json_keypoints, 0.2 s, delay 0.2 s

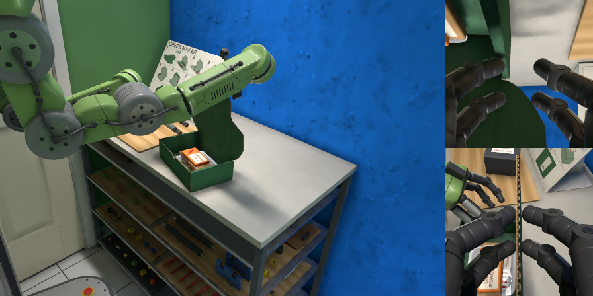R 588 -32 1090, 4 82 -57, 100 1 8, 4, tips 19 -9 147, 18 11 147, -18 9 147, -18 -11 147. L 538 110 921, 71 0 -70, -1 100 -1, 25, tips 18 21 146, 18 -21 146, -18 -21 146, -18 21 147. Base. Camera 58 -890 1459, 49 72 -49, 85 -53 6
{"right": {"points": [584.1, -130.2, 1158.4, 576.5, -32.0, 1088.9, 600.5, -31.8, 1090.7], "thumb": [18.6, -9.1, 146.7], "index": [18.4, 11.0, 146.7], "middle": [-18.4, 8.9, 147.3], "ring": [-18.4, -11.2, 146.7]}, "left": {"points": [452.5, 109.3, 1005.3, 537.7, 132.4, 920.9, 538.2, 86.9, 921.1], "thumb": [18.4, 20.7, 146.3], "index": [18.4, -20.8, 146.3], "middle": [-18.4, -21.0, 146.3], "ring": [-18.4, 20.8, 146.7]}, "base": [0.0, 0.0, 0.000]}

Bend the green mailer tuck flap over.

{"right": {"points": [576.2, -130.7, 1155.9, 575.7, -32.3, 1086.4, 595.5, -32.1, 1089.4], "thumb": [18.6, -2.6, 144.6], "index": [18.4, 0.8, 143.4], "middle": [-18.4, -1.3, 143.1], "ring": [-18.4, -0.8, 143.4]}, "left": {"points": [451.9, 109.5, 1000.6, 536.9, 133.0, 916.0, 537.3, 86.8, 916.2], "thumb": [18.4, 20.6, 146.1], "index": [18.4, -21.3, 146.7], "middle": [-18.4, -21.4, 146.4], "ring": [-18.4, 21.2, 146.8]}, "base": [-0.2, -0.2, 0.000]}
